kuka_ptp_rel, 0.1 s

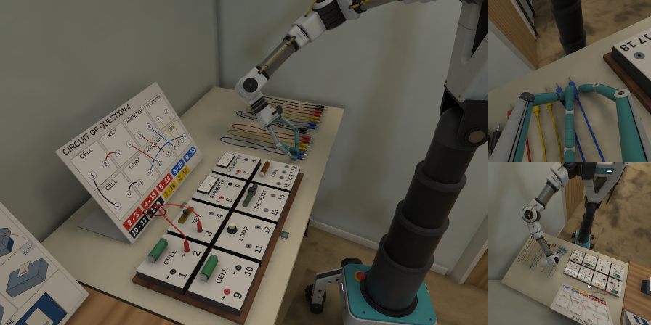R joints 63 40 -103 72 116 -83 6, 370 -246 7, -65 28 -71, 75 40 -53, 20, tips 0 -2 197, 23 13 200, 18 -10 178. Torso joints 519. Base. Camera 444 753 711, 9 -79 -60, -99 -12 0

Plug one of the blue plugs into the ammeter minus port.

GRIP(0.8)
SET_index({index_x -3.2, index_y -1.8, index_z -2.1})
